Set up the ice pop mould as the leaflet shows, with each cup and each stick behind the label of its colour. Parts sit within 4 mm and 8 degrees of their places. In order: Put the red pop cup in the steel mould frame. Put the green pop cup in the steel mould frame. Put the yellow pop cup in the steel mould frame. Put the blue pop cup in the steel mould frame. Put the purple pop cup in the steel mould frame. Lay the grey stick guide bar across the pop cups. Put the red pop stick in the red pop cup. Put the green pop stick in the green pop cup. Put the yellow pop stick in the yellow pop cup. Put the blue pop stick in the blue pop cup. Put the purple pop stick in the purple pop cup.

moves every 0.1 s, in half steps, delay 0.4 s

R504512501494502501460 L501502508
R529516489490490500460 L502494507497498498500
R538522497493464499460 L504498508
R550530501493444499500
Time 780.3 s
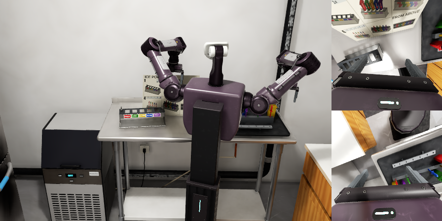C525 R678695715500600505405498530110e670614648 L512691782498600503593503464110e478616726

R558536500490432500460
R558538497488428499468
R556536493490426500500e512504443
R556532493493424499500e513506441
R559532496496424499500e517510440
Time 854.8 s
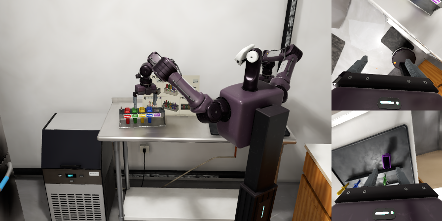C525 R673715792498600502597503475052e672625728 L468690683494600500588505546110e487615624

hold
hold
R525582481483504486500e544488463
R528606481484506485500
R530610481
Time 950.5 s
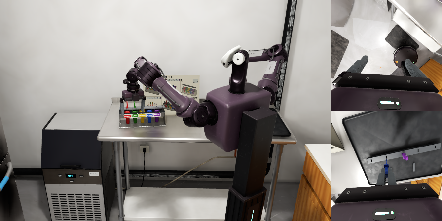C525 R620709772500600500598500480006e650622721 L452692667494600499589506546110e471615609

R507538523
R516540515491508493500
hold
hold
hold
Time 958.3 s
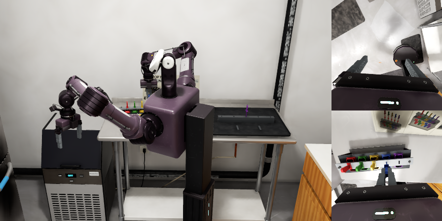C525 R472715768500600501600500509006e539627739 L385693589496600495554506584110e438612544

hold
hold
hold
hold
R495502503
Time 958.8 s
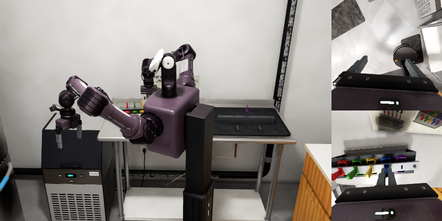C525 R472724769500600501600500509006e538631742 L385693589496600495554506584110e438612544

hold
hold
hold
hold
hold
R495502503
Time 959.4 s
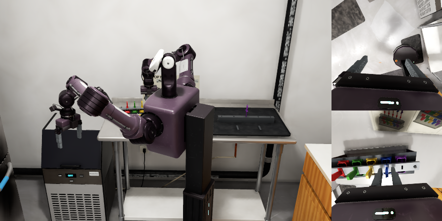C525 R472724769500600501600500509024e538631742 L385693589496600495553506584110e438612544

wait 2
R496478505
R499454504499498502505
R509446507499484502500
R525454514497468500500
R541472522497454500500
R552492525497448500500
R546502523497456500500
R528502517498472499500
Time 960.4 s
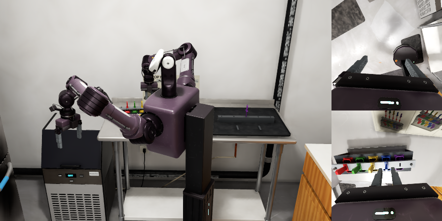C525 R473716769500600501599500515024e540628740 L385693589496600495553506584110e438612544

R511502509498486499500
hold
hold
hold
hold
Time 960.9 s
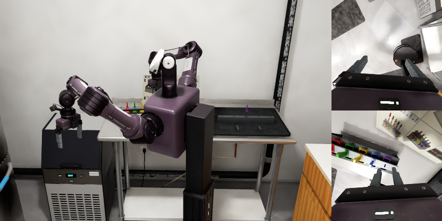C525 R485713773500600500586500551029e546625737 L385693589496600495554506584110e437612544

B496496493
B488488480
R498502506498500503500 B478479465
B470471453
L514488518 B463466443
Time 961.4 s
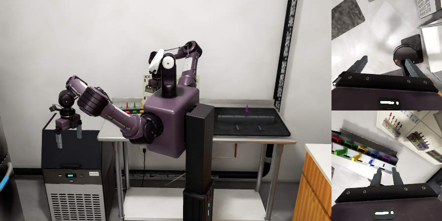C525 R486713773501600500585499553029e546625737 L385693589496600495553506584110e437612544

R501502508 L506492518502494501500 B458461435
B455459430
B453458428
B454458426
L484508500500500500500 B458459429
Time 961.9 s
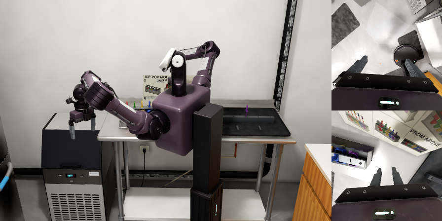C525 R526713781500600500591500541029e581626736 L399693613495600496566506575110e445612560

L471514505498502499500 B463462436
L444524510 B469467446
B476476459
R437528506 L413532511 B484487474
R483572486480502480500 B490497491
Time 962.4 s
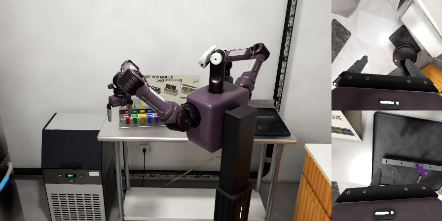C525 R608713777498600500599502515029e640624722 L443690649493600498582507557110e464613589

R535612464471504475500 L478528493
R566626460468504475500 L504522495492494494500
R565612472472504481500 L514526501489494494500
R548596481475504483500 L510534500488496493500
R536588480 L498534499
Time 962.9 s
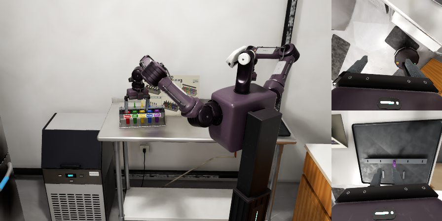C525 R633702775493599509600507503029e662620712 L456691667492600501590507542110e476615607

R530580475478502483500 L489536494491496493500
R528578471478502483500
R529576472 L489530491491496493500
R532574475
R529570482e550494458 L496524499
